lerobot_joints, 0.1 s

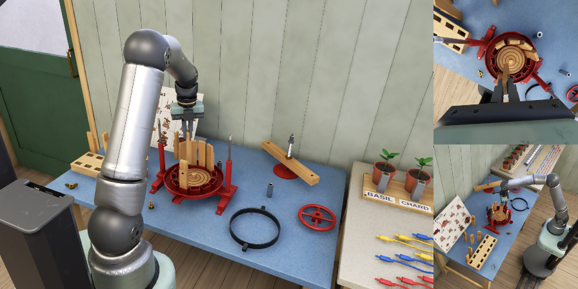R joints -2 25 11 97 -5 59 -22, 550 95 266, 0 1 -100, 59 -80 -1, 9. Torso joints 504. Base. Camera -349 -397 832, 79 33 -51, 40 -92 2
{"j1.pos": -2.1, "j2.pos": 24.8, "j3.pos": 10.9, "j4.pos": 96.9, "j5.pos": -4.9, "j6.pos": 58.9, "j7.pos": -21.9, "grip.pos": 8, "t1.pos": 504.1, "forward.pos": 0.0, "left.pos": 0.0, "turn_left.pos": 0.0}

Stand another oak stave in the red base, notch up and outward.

{"j1.pos": 1.3, "j2.pos": 29.1, "j3.pos": 8.8, "j4.pos": 92.2, "j5.pos": -5.1, "j6.pos": 58.9, "j7.pos": -23.9, "grip.pos": 0, "t1.pos": 504.1, "forward.pos": 0.0, "left.pos": 0.0, "turn_left.pos": 0.0}
